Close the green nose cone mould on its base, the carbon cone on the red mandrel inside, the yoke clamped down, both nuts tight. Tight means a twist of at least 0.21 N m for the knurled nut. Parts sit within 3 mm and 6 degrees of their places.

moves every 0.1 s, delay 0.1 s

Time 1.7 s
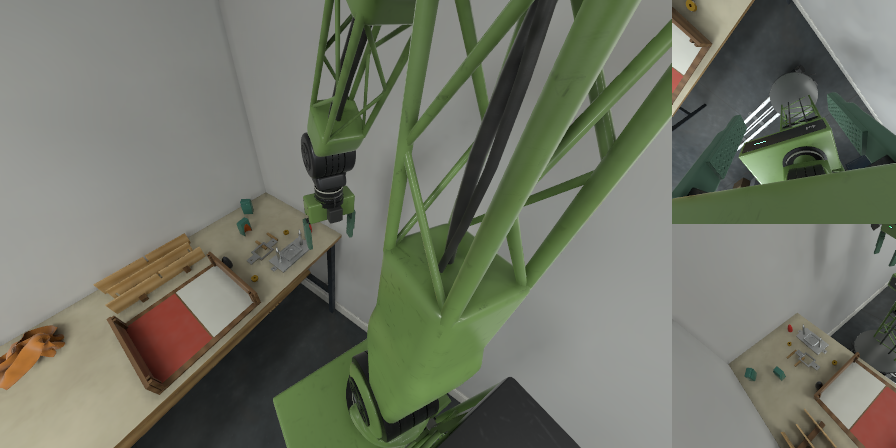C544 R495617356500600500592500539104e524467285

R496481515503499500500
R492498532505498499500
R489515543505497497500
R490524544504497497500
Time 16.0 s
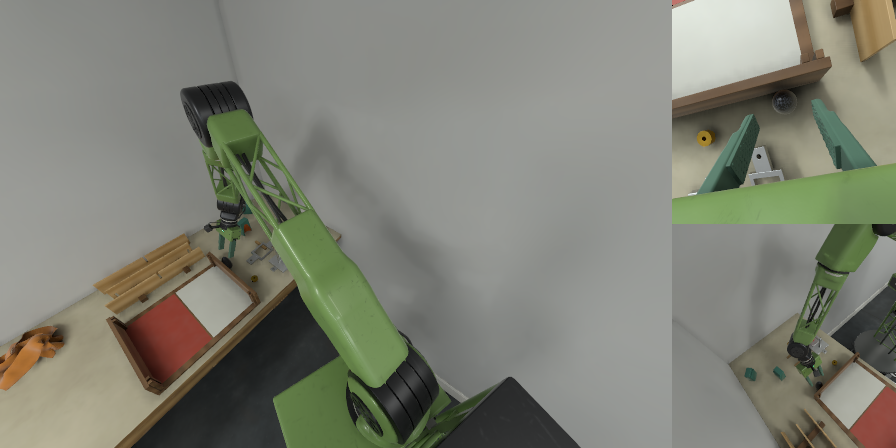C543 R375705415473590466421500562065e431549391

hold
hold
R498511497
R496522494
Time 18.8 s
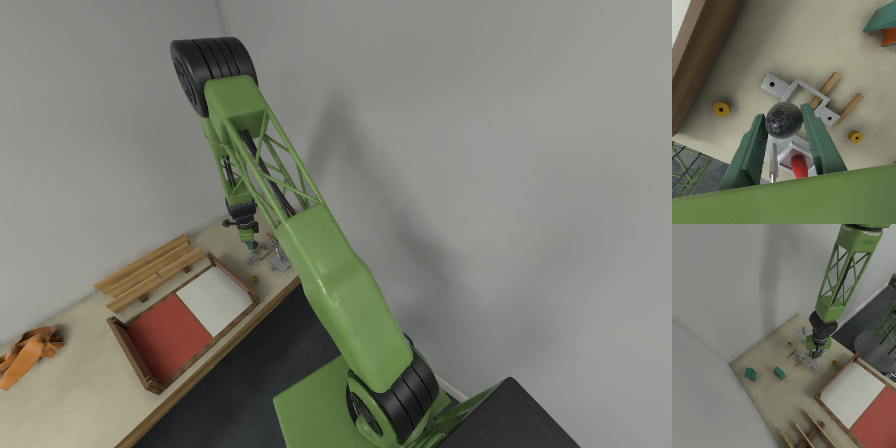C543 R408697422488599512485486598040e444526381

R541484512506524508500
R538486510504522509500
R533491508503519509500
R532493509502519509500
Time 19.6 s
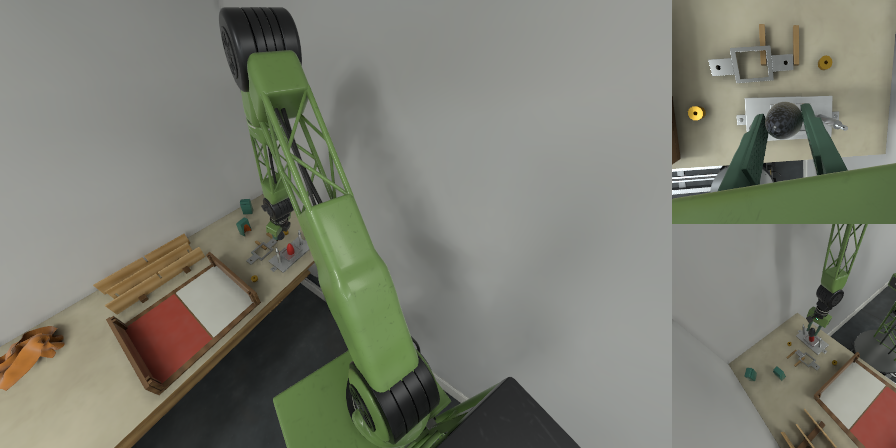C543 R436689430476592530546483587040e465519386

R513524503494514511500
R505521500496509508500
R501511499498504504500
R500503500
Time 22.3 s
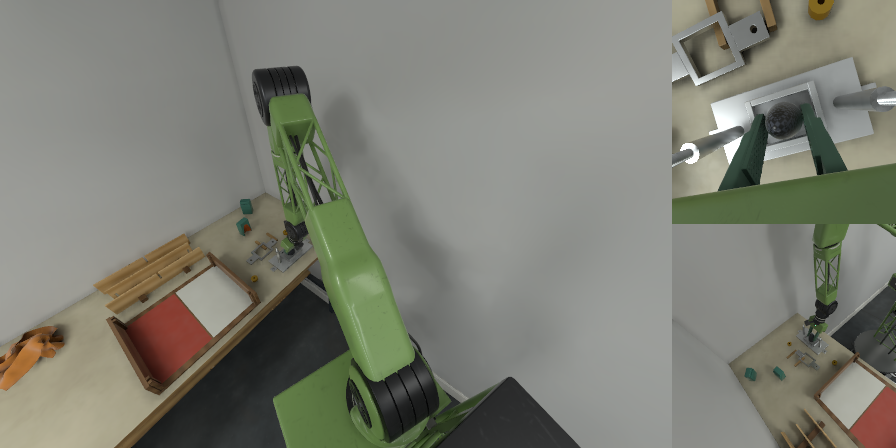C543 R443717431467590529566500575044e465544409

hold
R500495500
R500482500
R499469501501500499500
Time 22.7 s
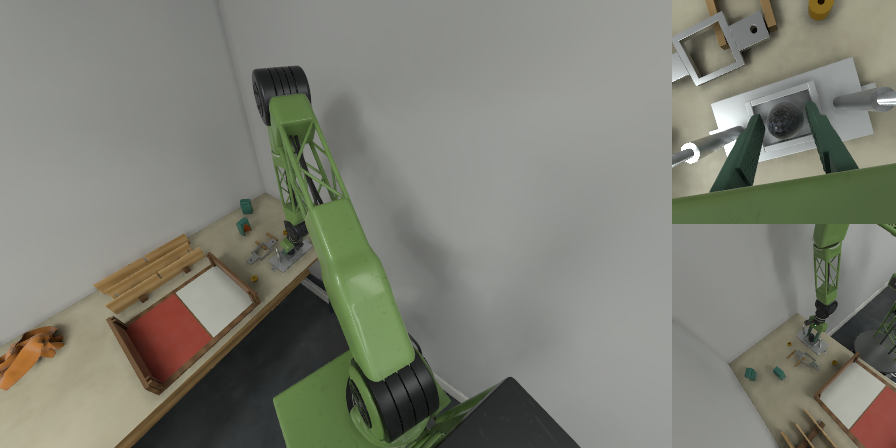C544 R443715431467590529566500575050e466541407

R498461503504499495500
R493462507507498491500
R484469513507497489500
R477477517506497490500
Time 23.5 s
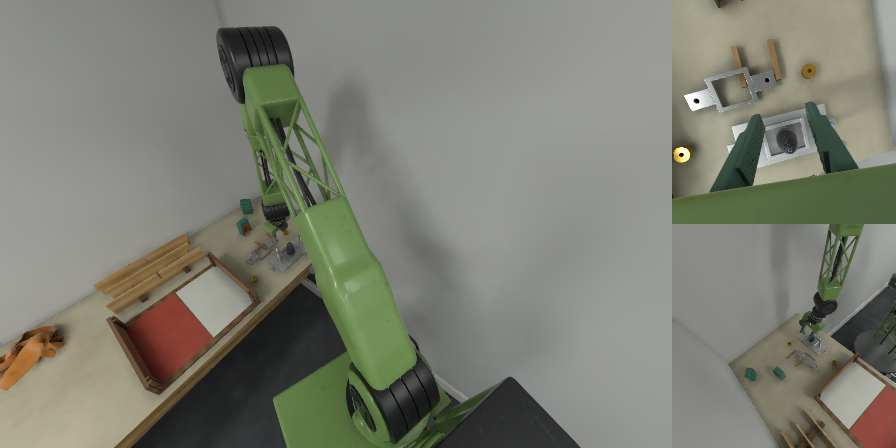C543 R429694441484591539559477578053e456526388

R469499518499498498500
R468500517498498500500
R467501518498498502500
R461501521497498504500
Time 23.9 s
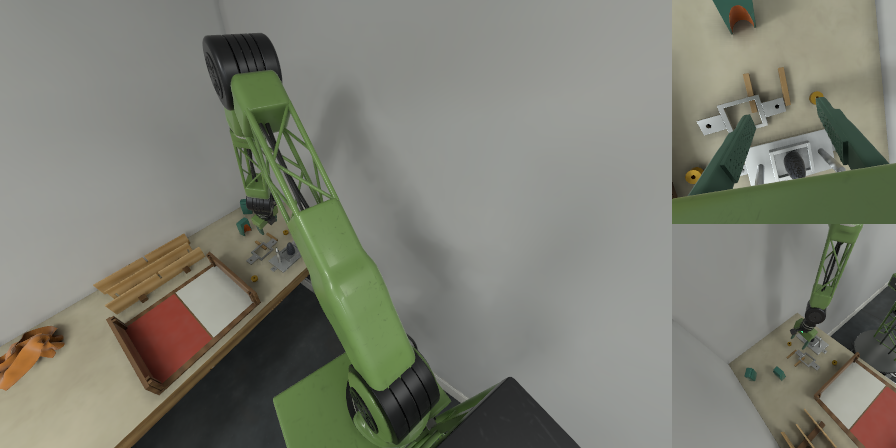C543 R417693447485592537556477580076e451528388

R455501524496497506500
R452501525495496507500
R453502525496496508500
R458502522497496508500
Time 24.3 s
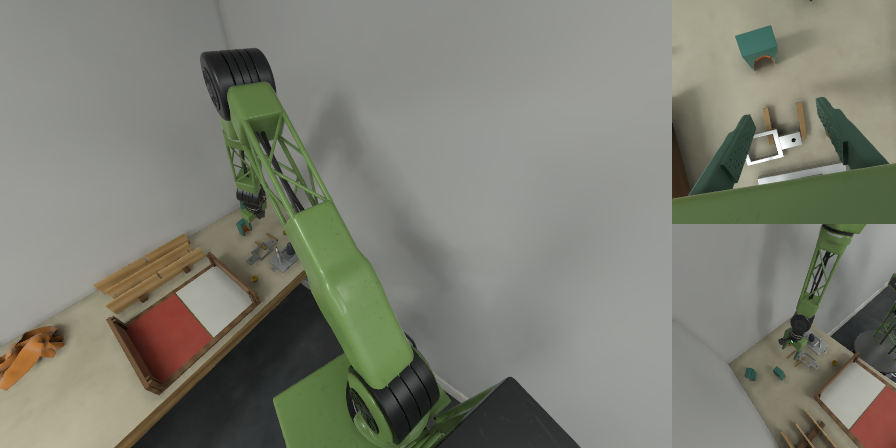C543 R397695458475592529554488583076e445537392

R464503518497496508500
R470505516498496508500
R476510514498497508500
R483509510499498506500
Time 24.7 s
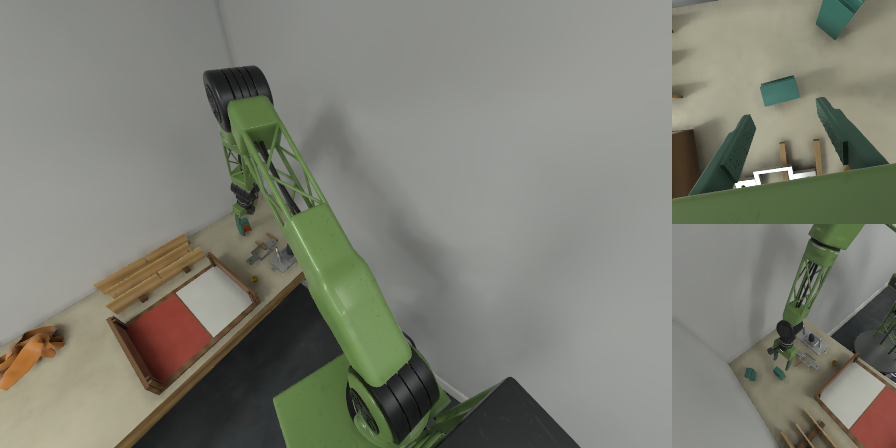C543 R382697465464590524550497587076e443545397

R492505505
R498501501500500501500
hold
R501500500
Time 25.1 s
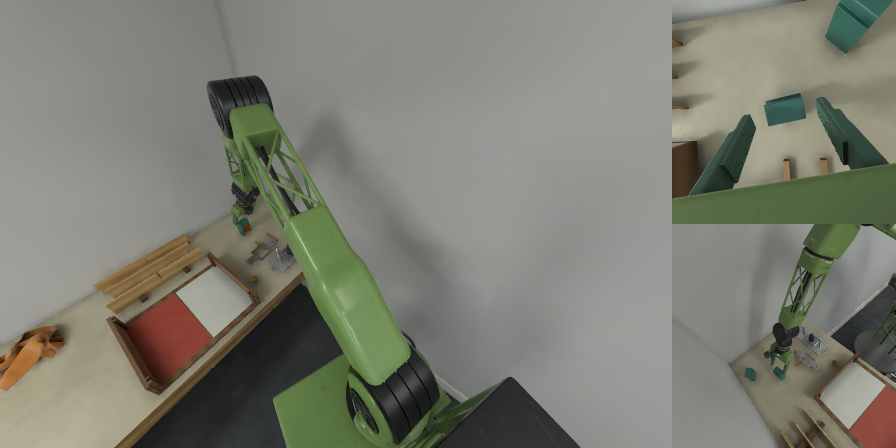C543 R379699467460589523549500587076e442548399

R499505500
R496515502
R493521504500500500486
R494519503
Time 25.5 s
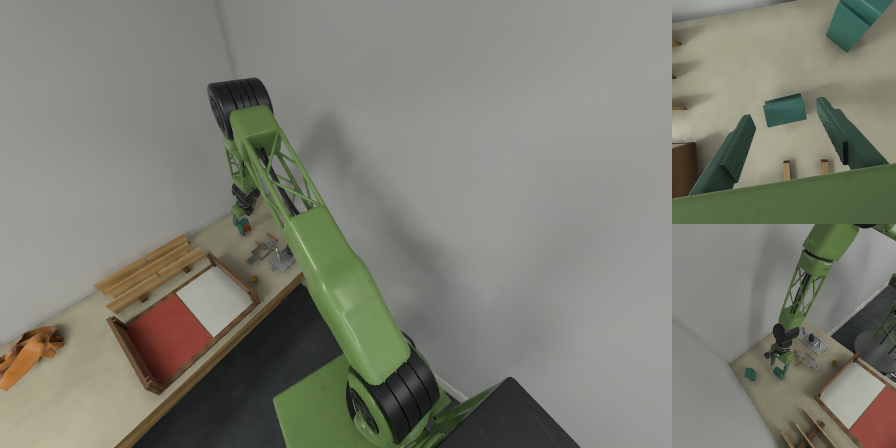C543 R378703467460589523549500587076e440552401

R496513502
R497511502500501500500
R497509502500501500460
R498504501500500500460
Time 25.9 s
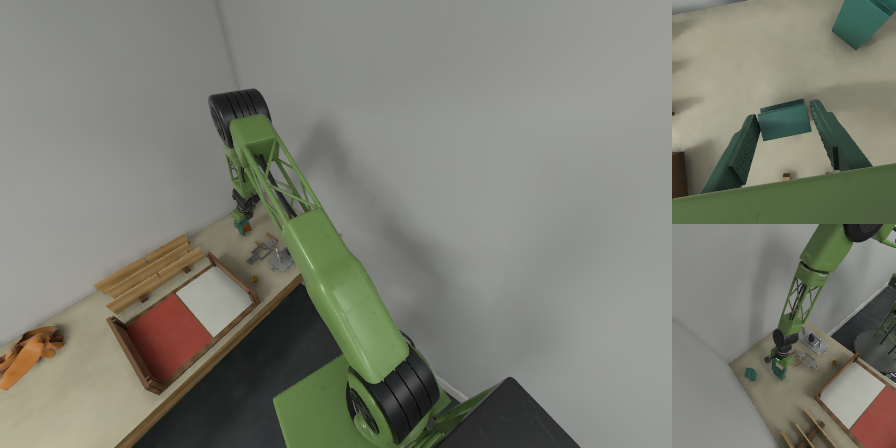C543 R376709468460589523549500587062e438556402

R500500500500500500460
R500500501500500500490
R500500501500500500490
R500500500500500500490
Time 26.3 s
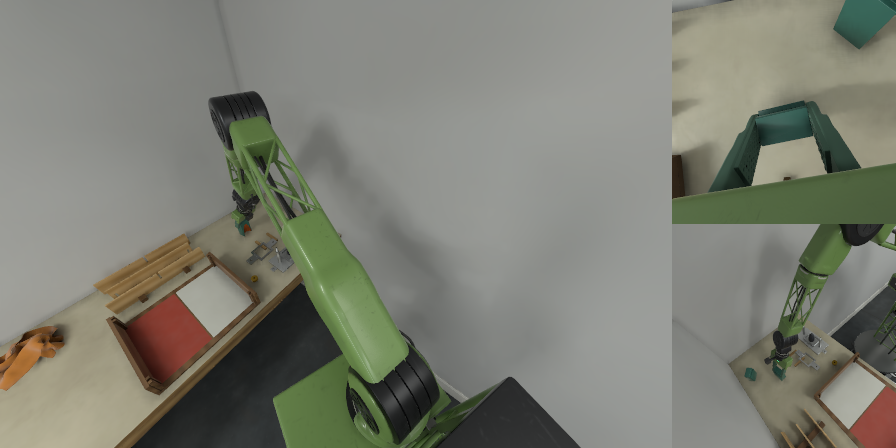C543 R376710468460589523549500587052e438557402

R502495499500502500500
R505484498500505500500
R513475495499511500500
R526473489497521500500
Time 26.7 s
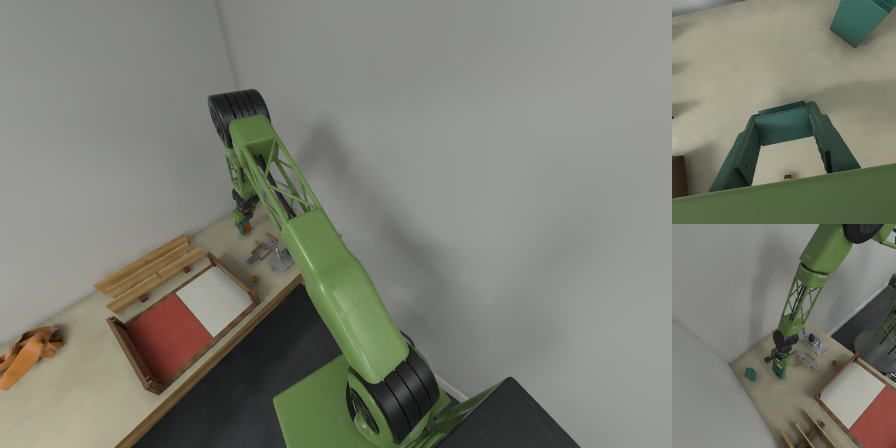C544 R377707468461589524552500585052e439554401

R535476485496526499500
R538481483496526499500
R537485484497524499500
R534488485497522499500
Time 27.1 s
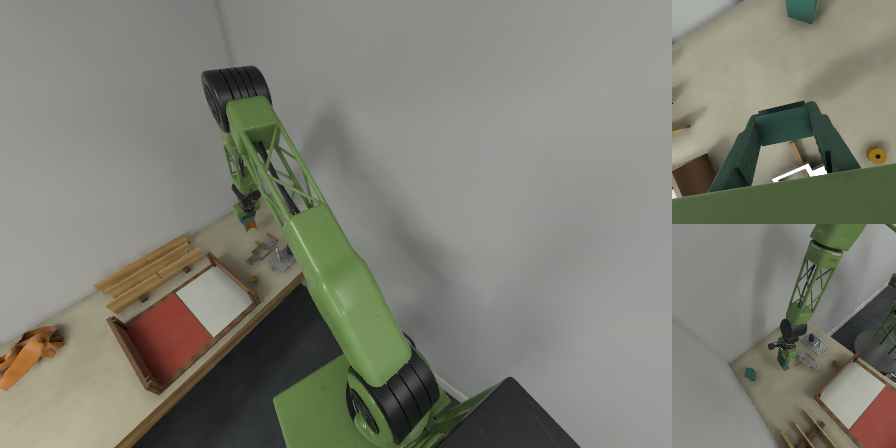C543 R391696462472590532580504559052e444538393

R531490485498520499500
R529491486499519499500
R532489485500522499500
R541486481500526499500
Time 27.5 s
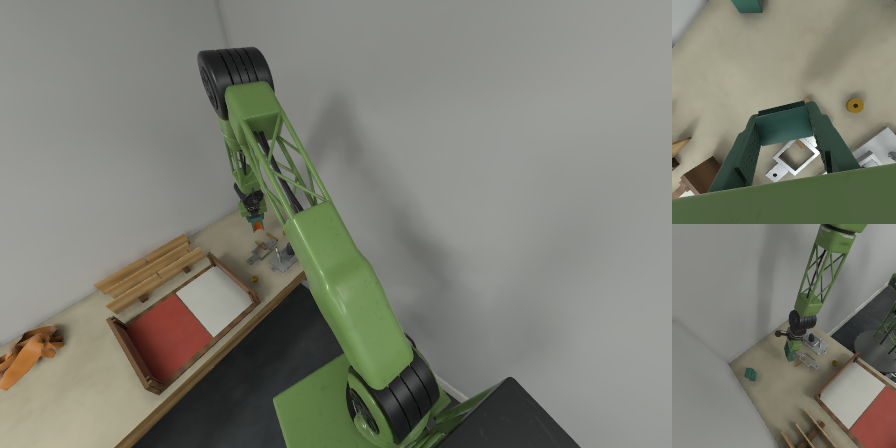C544 R405691456484592536594504533052e448530387

R546484479500529499500
R548484478501531499500
R549484477501531499500
R549484477502531498500
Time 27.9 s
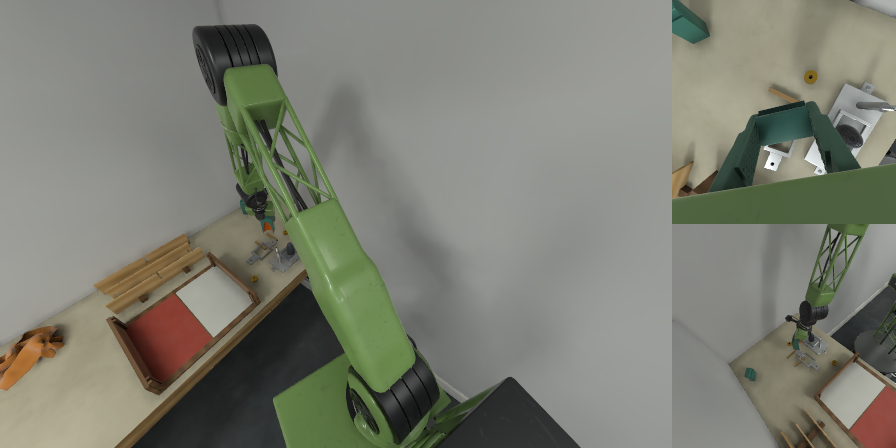C544 R424684448501591541599503490052e453521381

R549486477502531497500
R549489476502531497500
R541499480502526497500
R527515487501518497500
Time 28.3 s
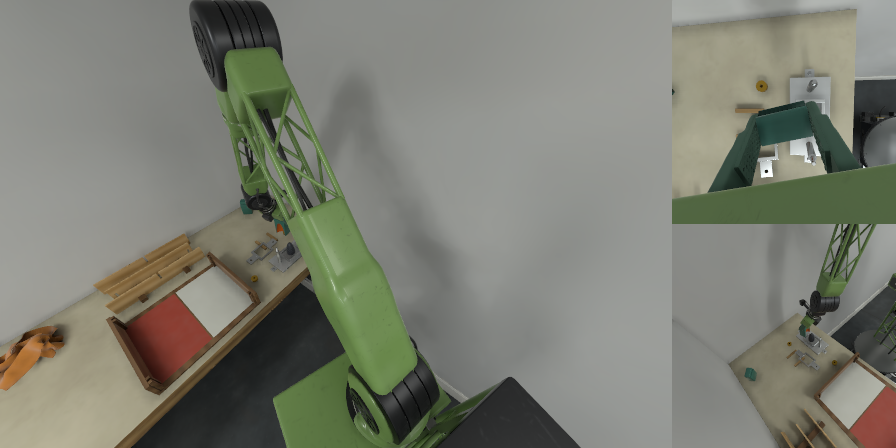C543 R444679438521590539586502449052e456516377

R512529494500510497500
R504533498
R501531499
R500529500
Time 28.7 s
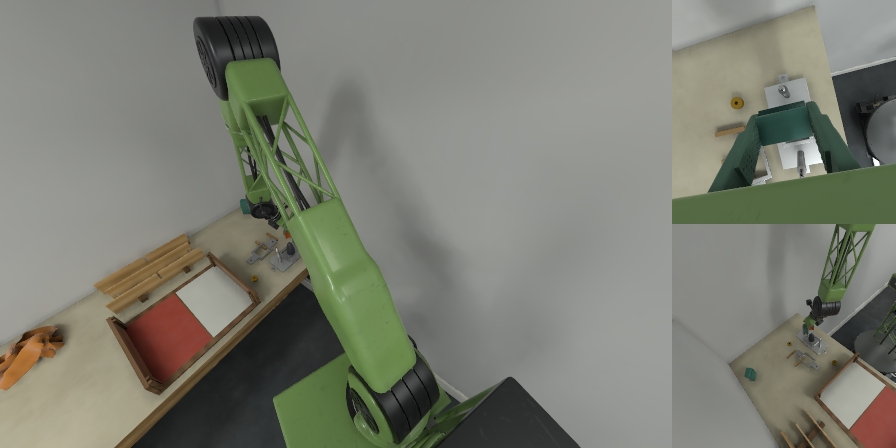C543 R449689436529589536579500438052e452523383

R500521500
R500509499
hold
hold
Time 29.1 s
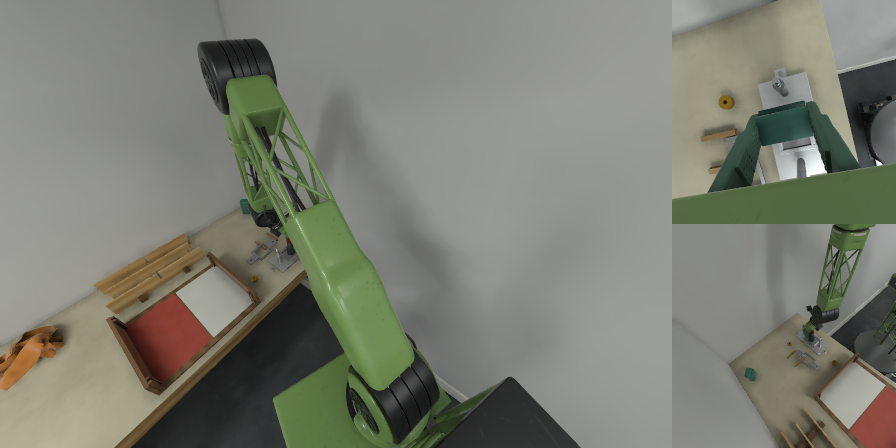C543 R449698436529589536579500438052e449530388

hold
R499505499
R498510498
R498512499
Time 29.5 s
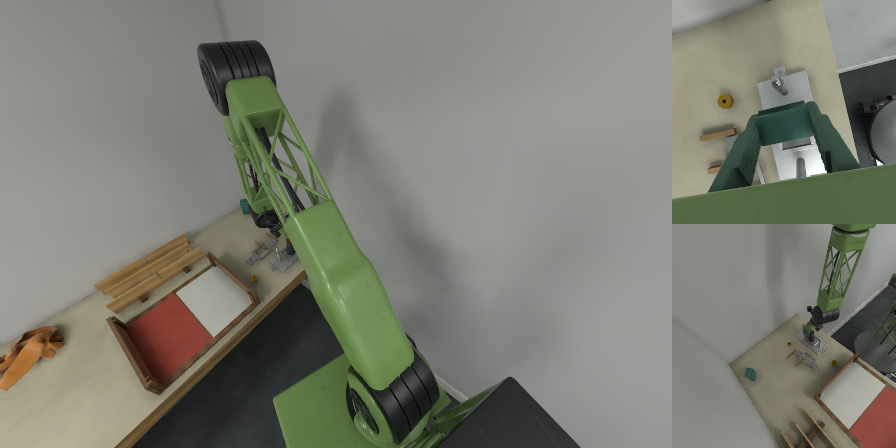C543 R449700435529589536579500438052e448532389

R499510499
R500508499
R500507500
R500506500
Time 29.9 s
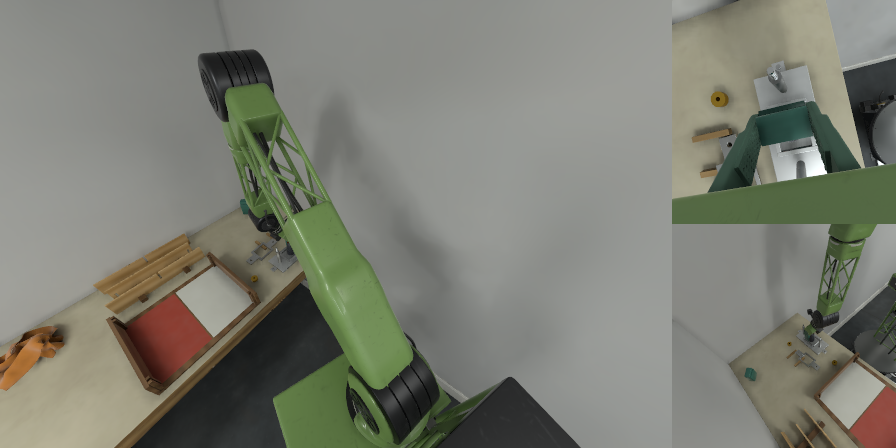C543 R449704435529589536579500438052e446535391

R500506500
hold
hold
hold
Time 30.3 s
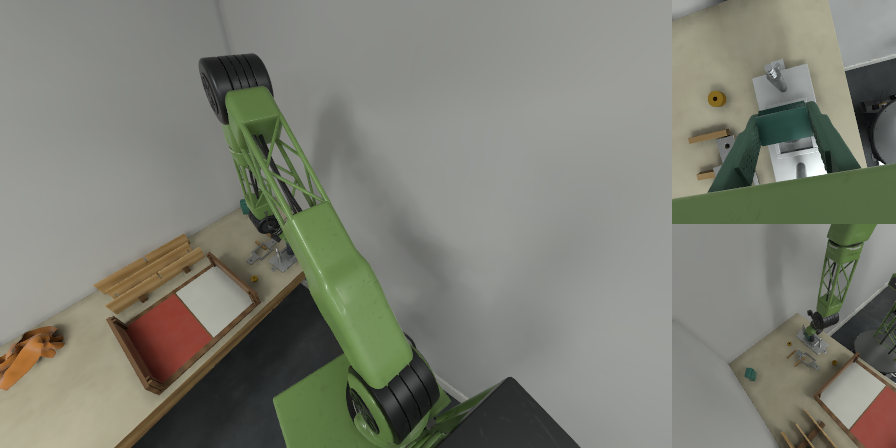C543 R448705435529589536579500438052e445536391

R500500500
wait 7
R500500500500500500514
R500500500500500500509
hold
hold
hold
hold
R500497500
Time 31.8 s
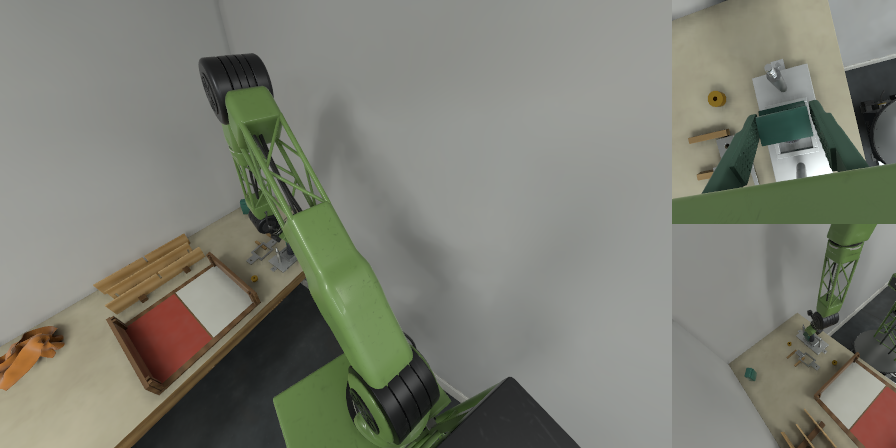C543 R448705435529589536579500438061e445536391

R500485501500499501500
R498472502501498503500
R491465508503495508500
R482467515504492512500
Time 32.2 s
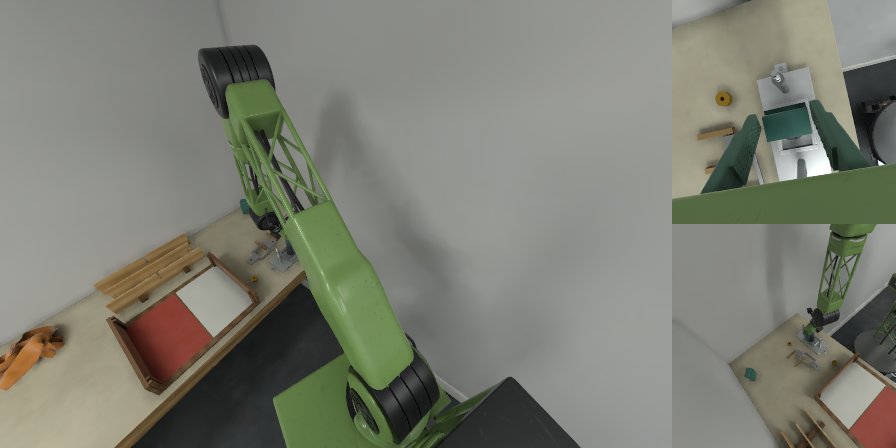C543 R448697436525589538580503440061e450527387

R473475522504490514500
R467483526503489514500
R464492529501489512500
R464496530500490510500
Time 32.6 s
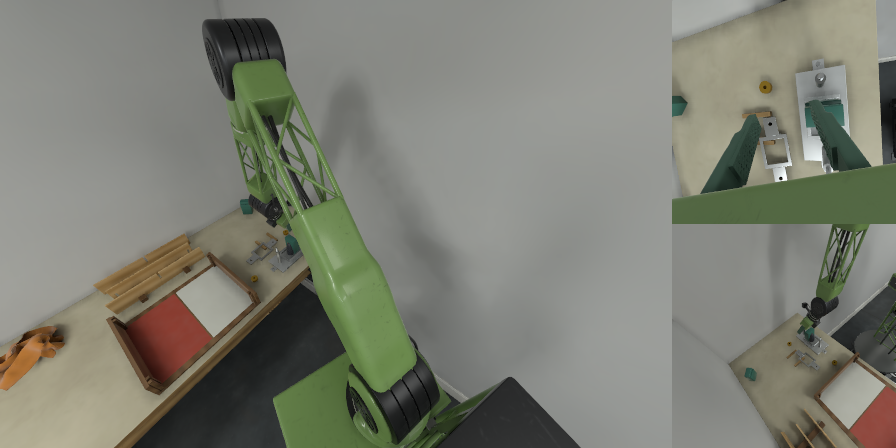C543 R438688444504590544585520451061e456522385

R464499529499490509500
R465502527498490507500
R466504529498489505515
R462505532498488504500
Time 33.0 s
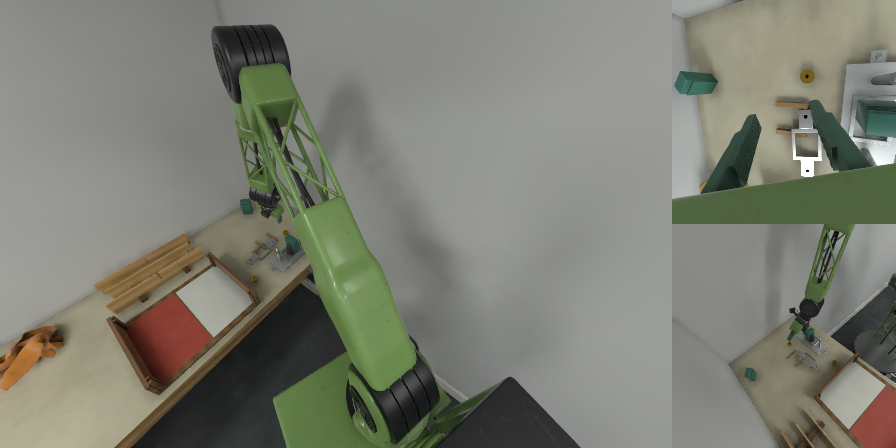C543 R421688457485590541589531465061e456527390

R460505534498488502500
R459505535499488501500
R459504535499488500500
R461503534500488499500
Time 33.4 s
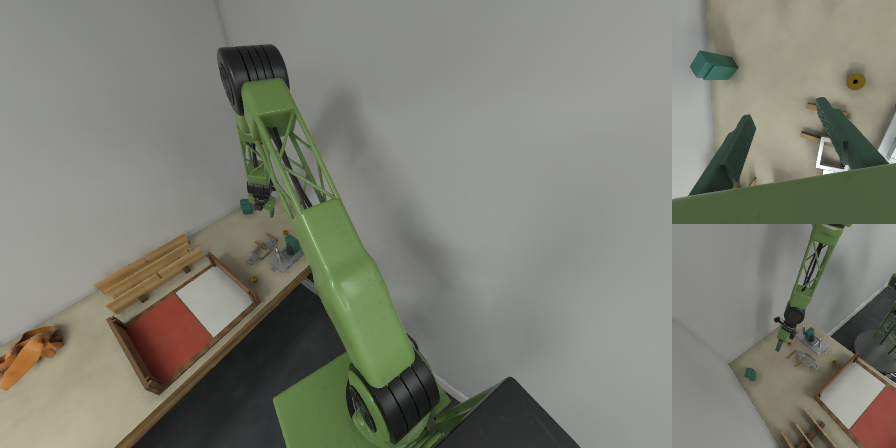C543 R405690471476590535593532480076e452537397

R464503531501489497500
R469504528501491496500
R473505525502493495500
R474504525503493495500
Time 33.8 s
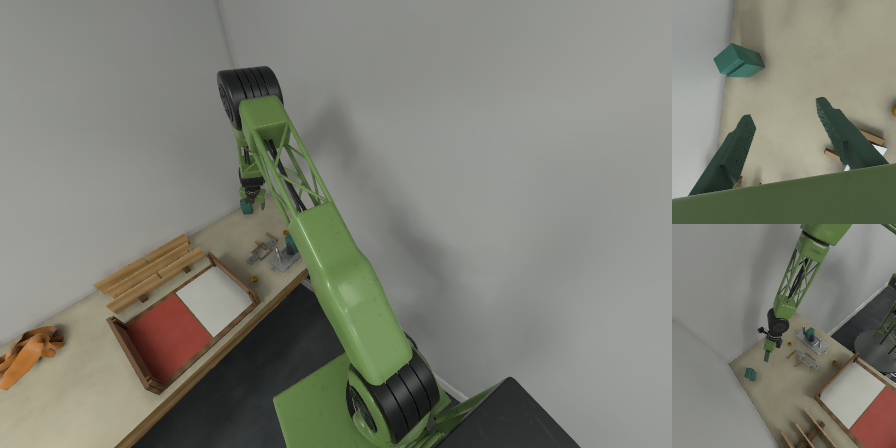C543 R391692484476592532596527495076e446547401

R473504526505494493500
R473506528506494491500
R473508530507495490500
R473509530508496490500
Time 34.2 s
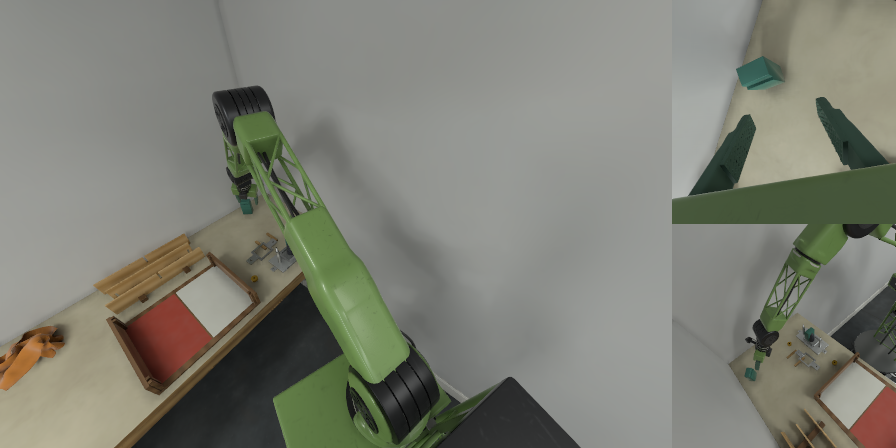C543 R380694495484592536599516505076e438559404

R477511526509497490500
R483514520509498491500
R491510512506499494500
hold
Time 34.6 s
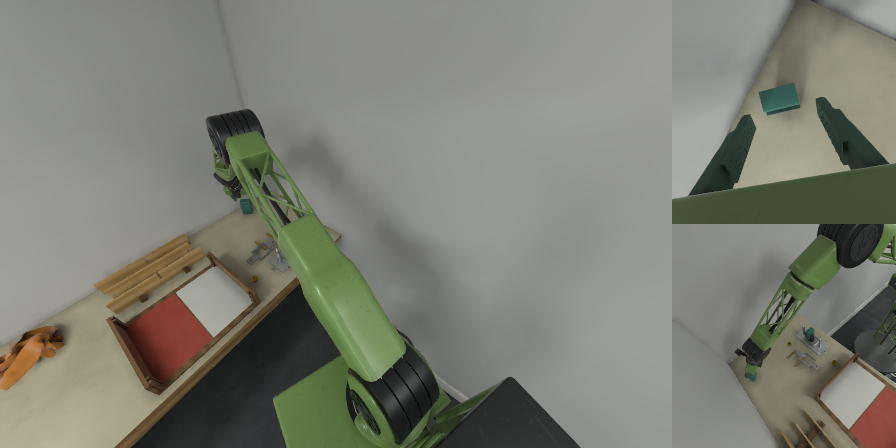C543 R371699505494589546599501510076e429571405

hold
hold
R499501500
hold
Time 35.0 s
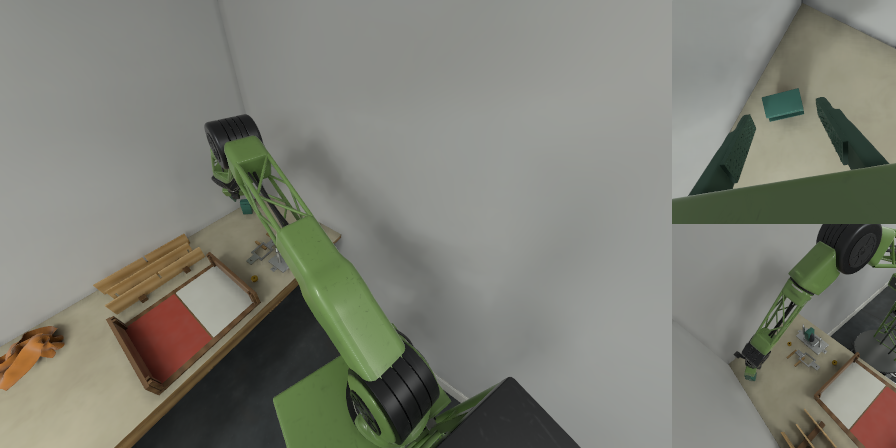C543 R371699506495588547599500510076e429571404

R500504501
R500514505
R499522507500500500486
R499521507
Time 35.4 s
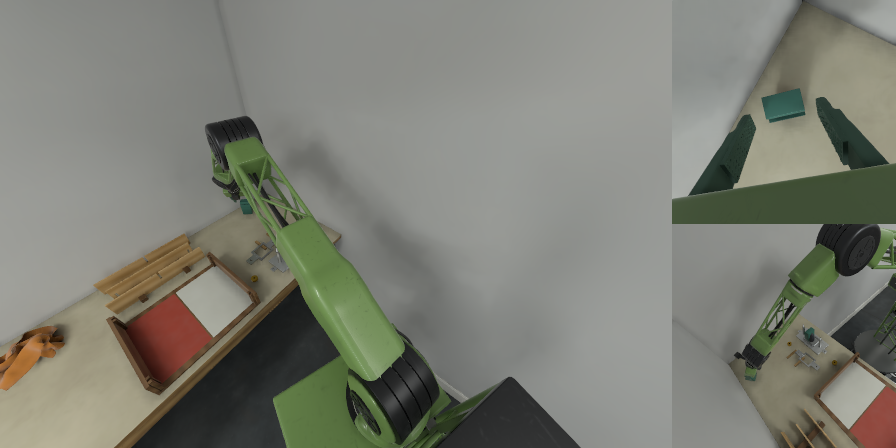C543 R370703507495588547599500510076e428576406

R499515505
R500510504
R500510503
hold
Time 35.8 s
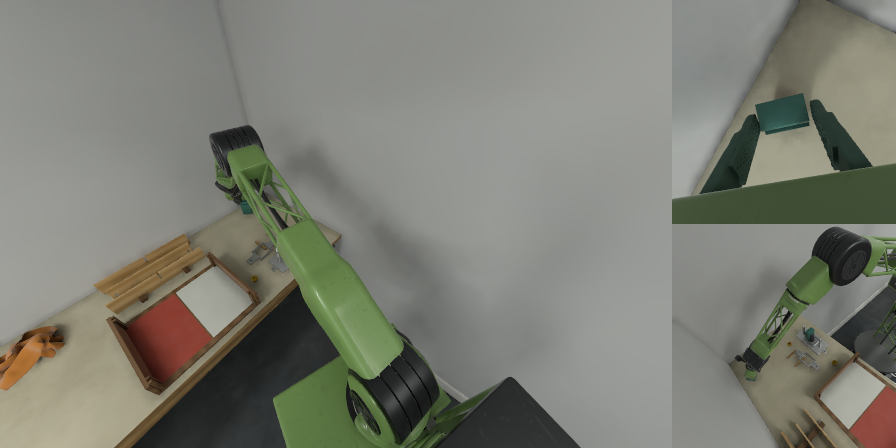C543 R370709509495588547599500510062e428581408

hold
R500499500500500500460
R500500500500500500460
R500500500500500500460
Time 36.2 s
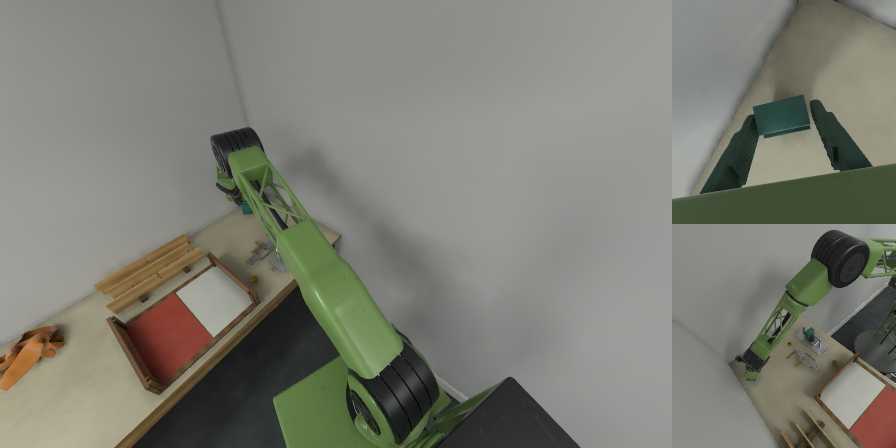C543 R370710510495588547599500510062e428581408

R500499500500500500460
R499499500500500500490
R500499500500500500490
R500499500500500500490
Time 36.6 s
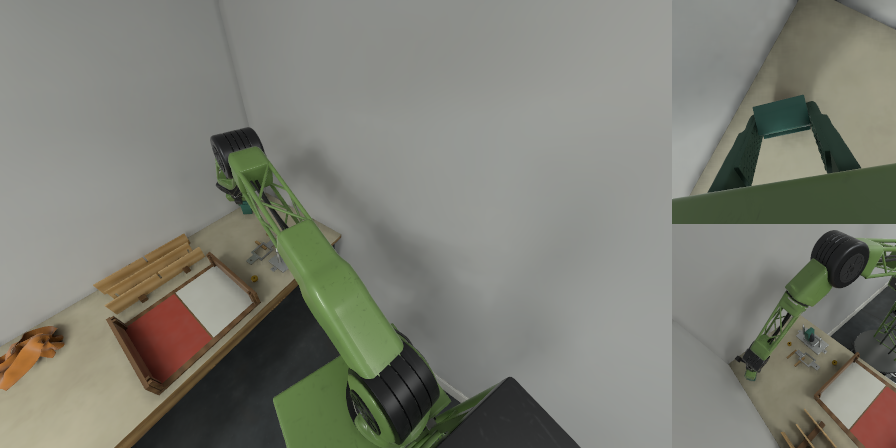C543 R370710510495588547599500510052e428581408

R500489499499500502500
R500476497498500505500
R504467491496501509500
R509467483494502512500
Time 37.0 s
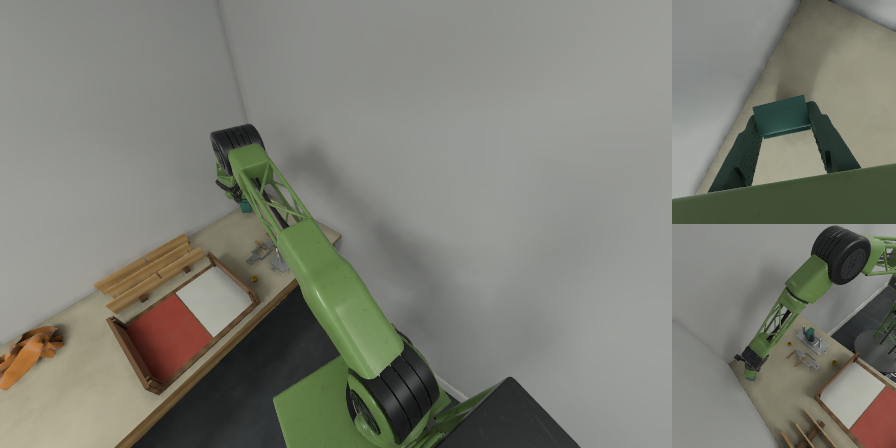C543 R370703509491589545599505510052e431573407

R514470477494503513500
R519474473494503512500
R521481472494504511500
R521486471495505509500
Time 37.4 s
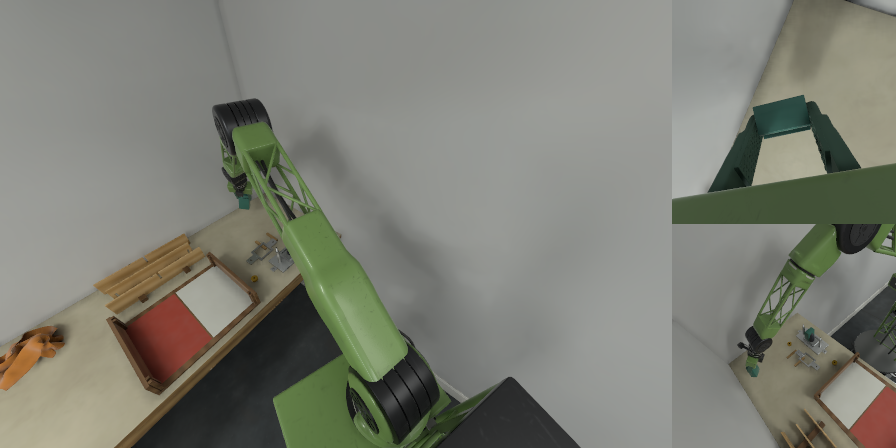C543 R376692499477589538597524504052e441556404

R522489471496506507500
R524491469497507506500
R528492467498508505500
R530491465499509503500
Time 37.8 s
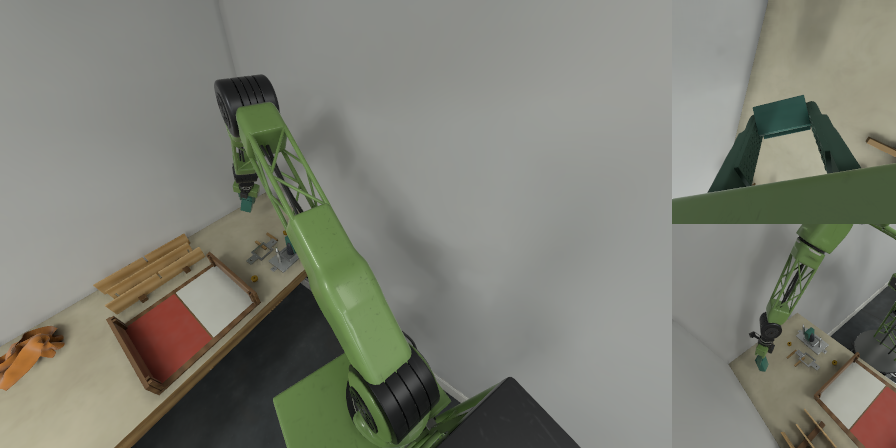C544 R386687486471588537594534494052e448543398

R533491461500511502500
R536492459500512501500
R538492458501513500500
R538493460501512499500
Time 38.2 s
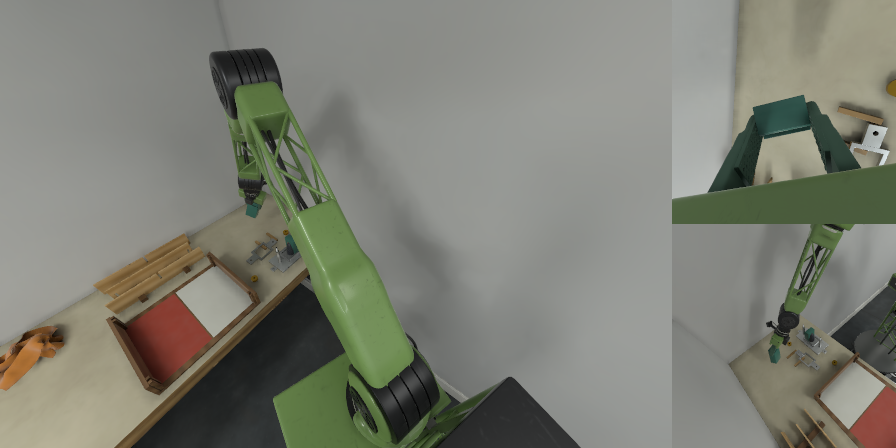C543 R401683470474587542591537479052e452530390

R534494464501511497500
R530495469501509495500
R528495471501509494500
R528496471501509493500
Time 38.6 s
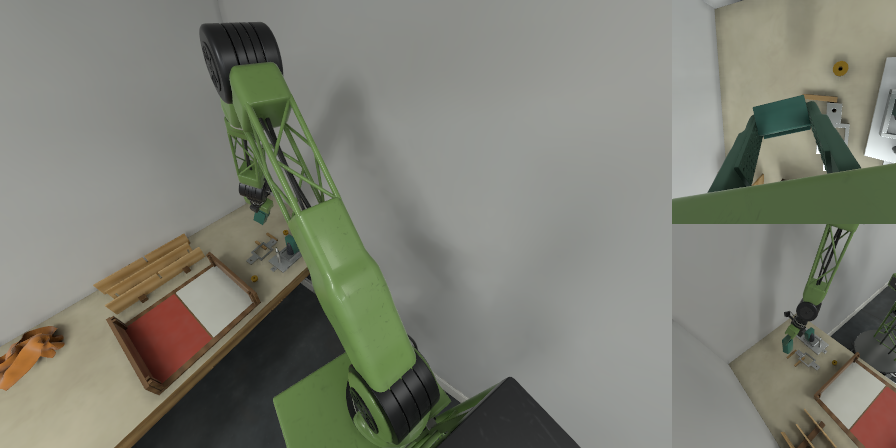C543 R413680457484587546588534467052e454523384

R528495470501509492500
R529495469499509490500
R530495468498510489500
R531497467497510488500
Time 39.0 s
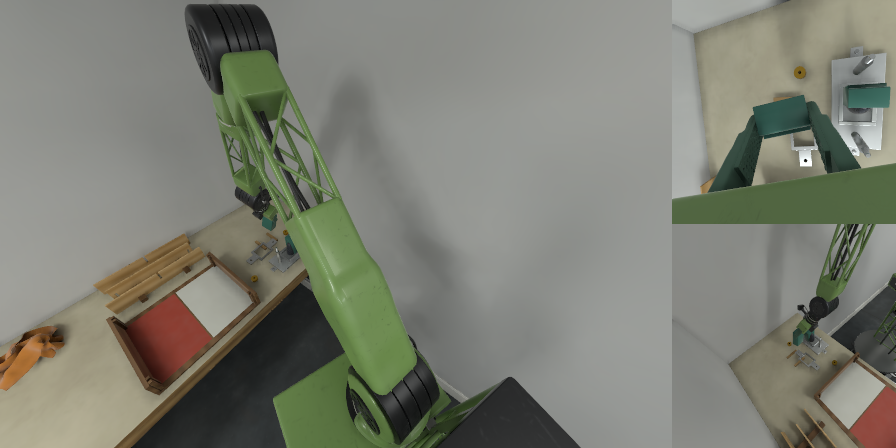C543 R425678444500588548586524456052e453517377

R531499465496510488500
R528505469495510488500
R521515476495508490500
R512527486495506493500
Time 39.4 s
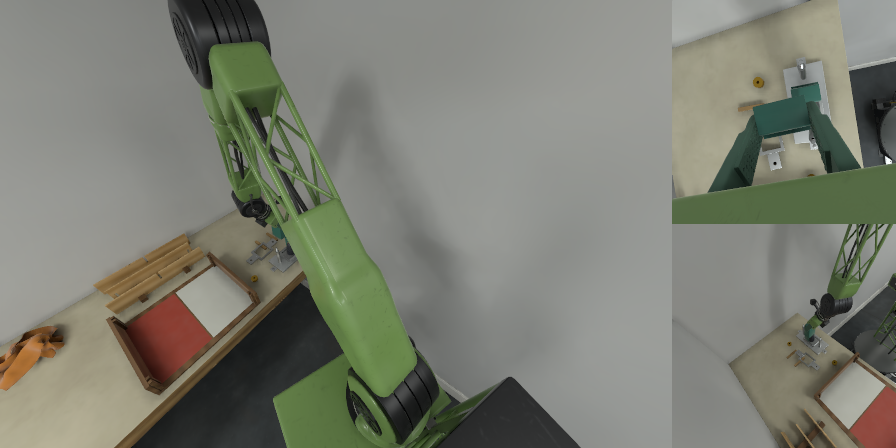C543 R440679429524588541581505441052e449516372

R505534495
R501534499
R500532500
R499524500
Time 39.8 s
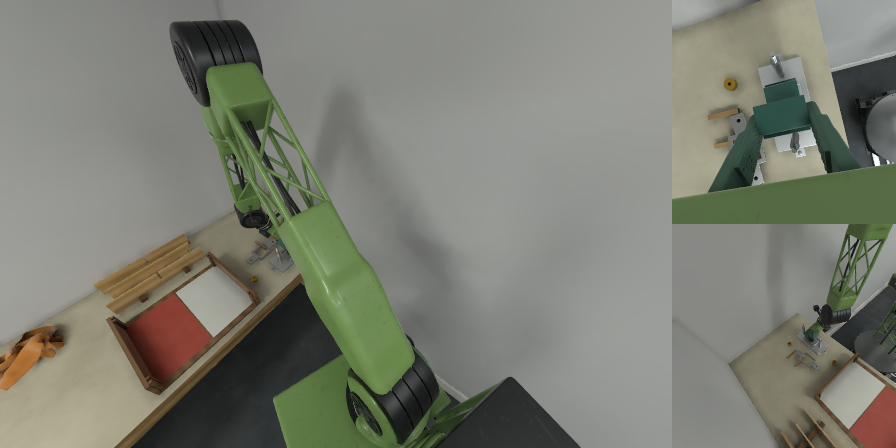C543 R442693426529588537579500438052e443527380

R499512500
hold
hold
hold
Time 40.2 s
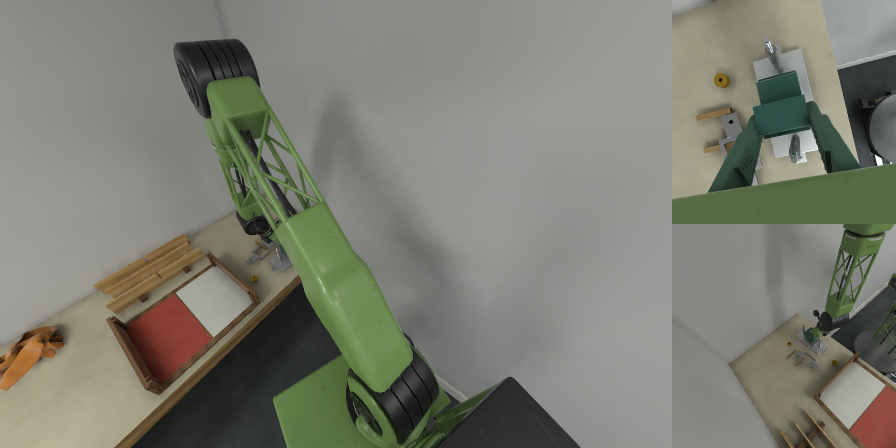C543 R442698427529588537579500438052e441530382

R501505501
R501511501
R501513501
R501510500
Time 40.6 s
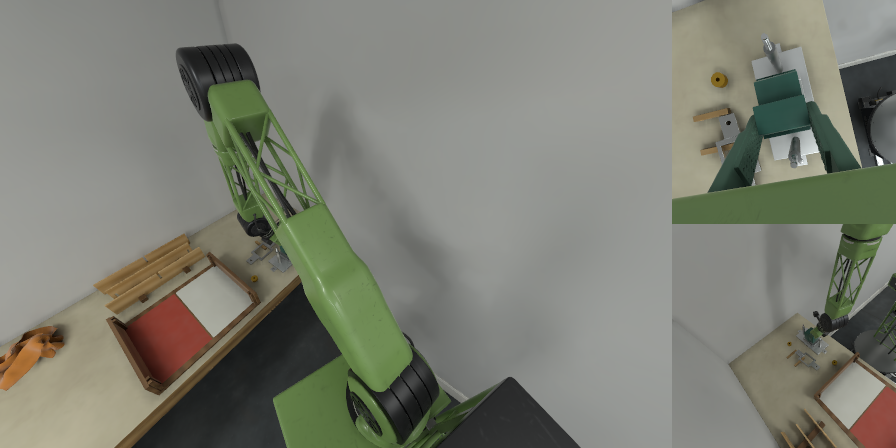C544 R442701427529588537579500438052e440533384

R501507500
R500507500
R499507500
R499506500
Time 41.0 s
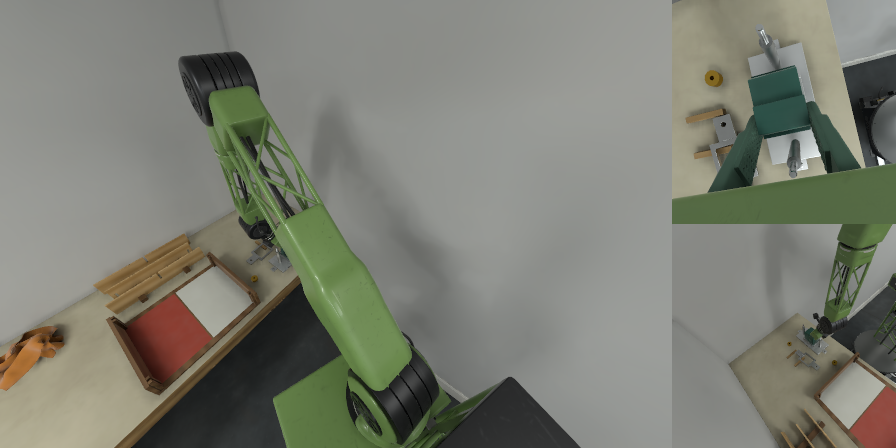C543 R442705427529588537579500438052e439536386

R500504499
R500501499
hold
hold
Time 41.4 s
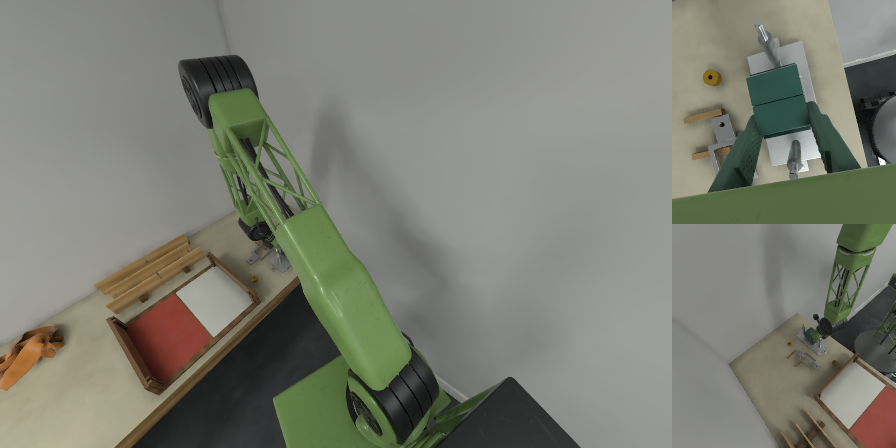C543 R442705427529588537579500438052e438536386

R500499500500500500500
hold
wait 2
R500500500500500500514
R500500500500500500509
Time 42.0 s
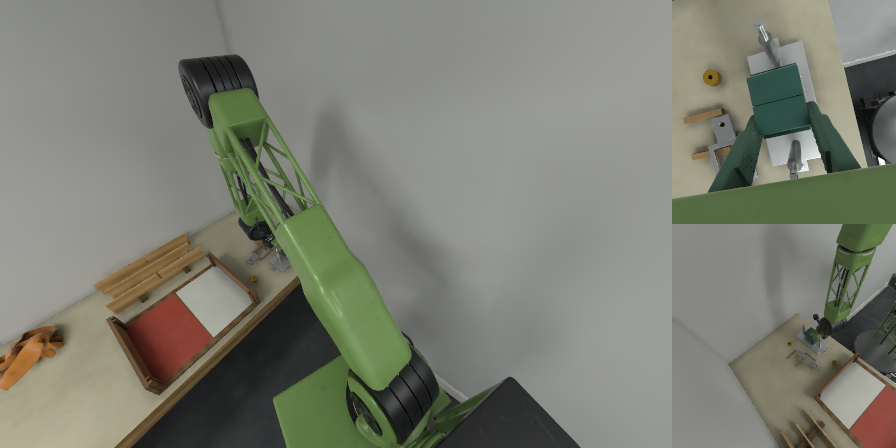C543 R442705427529588537579500438052e438536386

hold
hold
R500496500
R500484499500499502500
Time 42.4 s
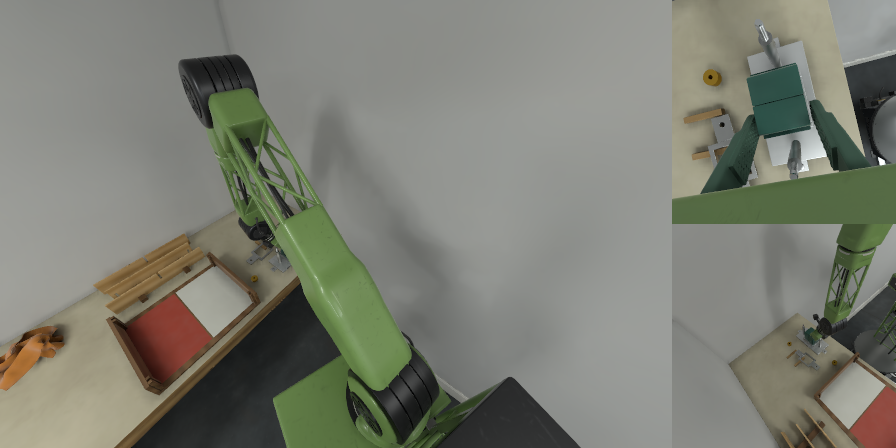C543 R442705427529588537579500438061e438536386

R498473500500499505500
R494467502502499510500
R487469504503498514500
R480472504502497516500
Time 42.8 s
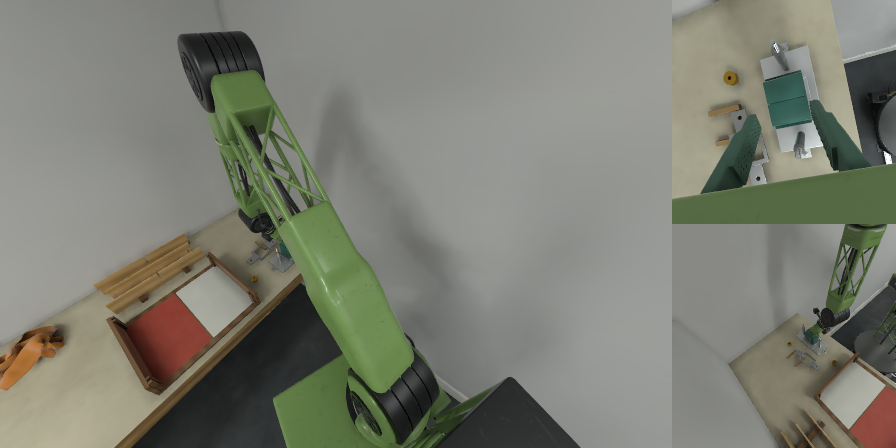C543 R439692428516590540579512440061e447523379

R473476506500496516519
R467484508499496515500
R465492508497496514500
R466499508496495511500
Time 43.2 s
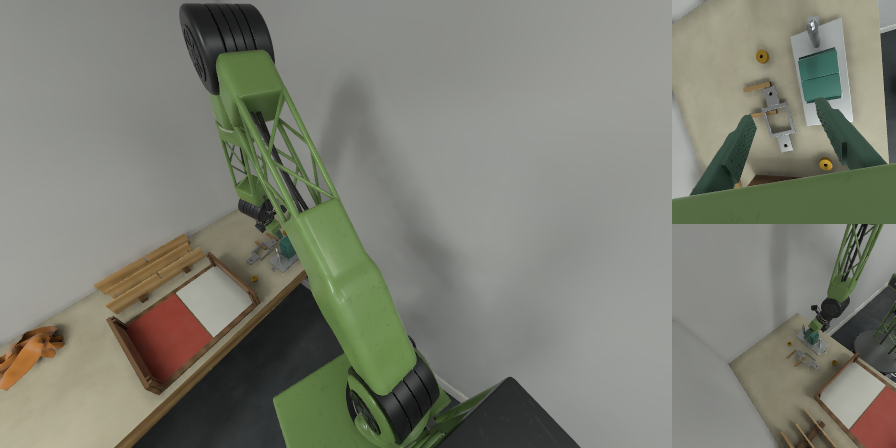C543 R426685430494592539578528444080e452517376

R468504507495495508500
R470514506493496506500
R472526504490496504500
R478537503488497501500
